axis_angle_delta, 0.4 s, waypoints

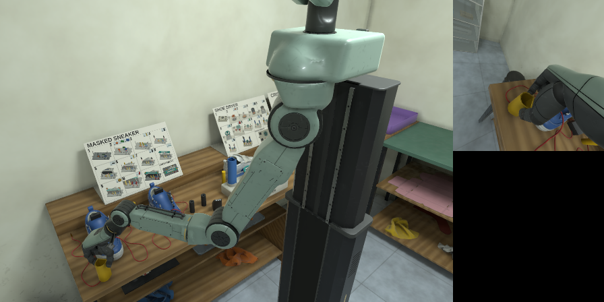R 486 -492 73, 0 0 -100, 67 -75 0, 19, tips 20 29 148, 21 81 150, 8 53 78, -13 49 71. Base. Camera 609 417 952, -54 -70 -47, -79 62 -1

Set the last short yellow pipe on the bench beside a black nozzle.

position: -0.5 0.0 2.3; rotation: 0.01 0.00 1.00 0.5; gripper: 0.4; thumb: 0.2 1.9 -0.5; index: 0.3 -1.9 -0.5; middle: 0.0 0.1 -0.2; ring: 0.0 0.3 -0.4
base: 0.0 0.0 0.0
